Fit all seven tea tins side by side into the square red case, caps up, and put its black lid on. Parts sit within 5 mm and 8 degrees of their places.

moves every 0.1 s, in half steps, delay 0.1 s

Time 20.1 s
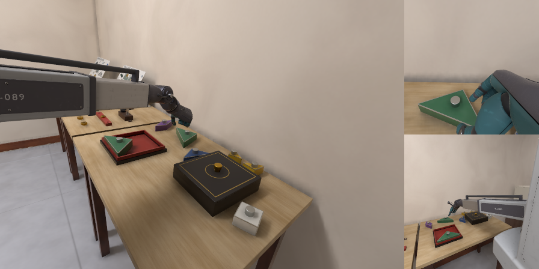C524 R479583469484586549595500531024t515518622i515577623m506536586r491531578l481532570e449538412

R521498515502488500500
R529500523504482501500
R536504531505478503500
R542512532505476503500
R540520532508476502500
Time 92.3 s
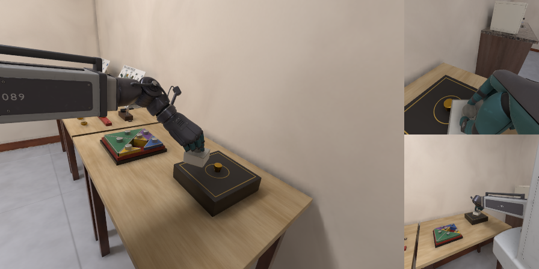C524 R498572392535585539575499434005t515529621i515565623m507533570r492528564l483531556e441528370

R423502566502490500500
R423502566502490500500
R423502566501490502500
R423504564500490502500
R421504564500490502500
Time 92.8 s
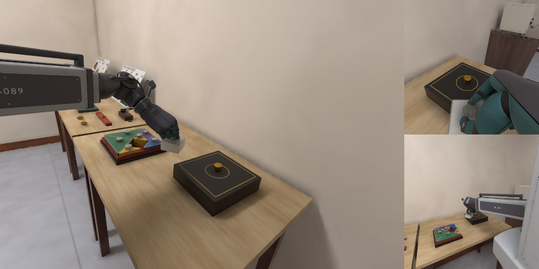C524 R476572411531585542581500441005t515529621i515565623m507533570r492528564l483531556e424529382

R424506562501490502500
R422508562501488502500
R419510563502488500500
R424514562502490500500
R426520559500490502500
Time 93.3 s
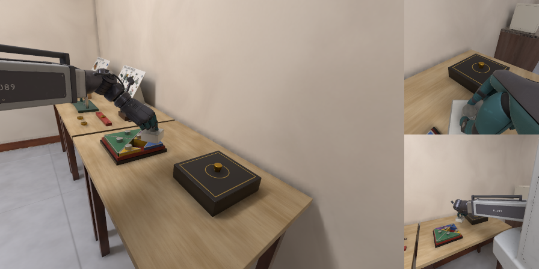C524 R453574429527585545586500449005t515529621i515565623m507533570r492528564l483531556e407530394

R432524554500490502500
R448530539
R468532523501496502500
R488520509
R498506501
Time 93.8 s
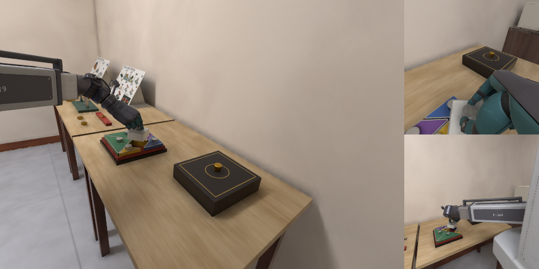C524 R436581441524585547589500454005t515529621i515565623m507533570r492528564l483531556e394536403

hold
hold
hold
R504504499500498500500
R502508499
R503510497498498500500
